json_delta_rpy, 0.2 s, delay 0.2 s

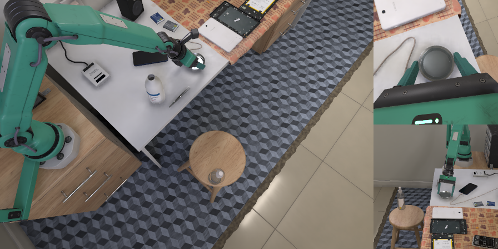R 545 330 785, 50 31 -81, 60 -79 8, 83. Camera 499 -201 1477, 0 34 -94, 100 -4 -1

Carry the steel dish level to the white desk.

{"arm": {"grip": 0.68}}
